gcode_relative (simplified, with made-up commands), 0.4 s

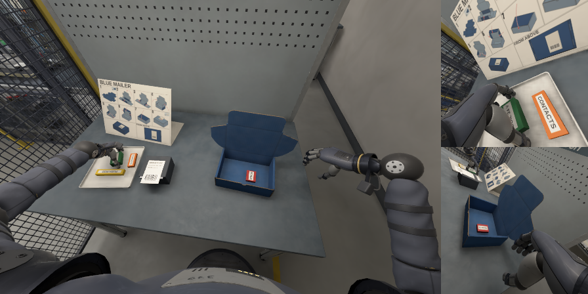R 456 -318 173, 13 12 -98, 73 66 18, 50, tips 15 14 125, 21 79 125, 4 79 125, -13 79 121, -27 82 109. L 549 557 23, 0 0 -100, -93 -36 0, 92, tips 15 7 124, 24 -101 125, 6 -100 125, -10 -40 66, -21 -39 60. Base. Head 4 51. Camera 126 6 680, 63 5 -78, 8 -100 0

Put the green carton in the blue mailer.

T1 G91 G1 X0.0 Y0.0 Z0.0 A0.0 B0.0 C0.0 S50.4
T2 G91 G1 X-0.2 Y0.3 Z0.2 A0.0 B0.0 C0.0 S86.1
T2 M100 (thumb) -0.1 -5.5 0.1
T2 M100 (index) 0.1 4.2 0.1
T2 M100 (middle) 0.1 6.3 0.2
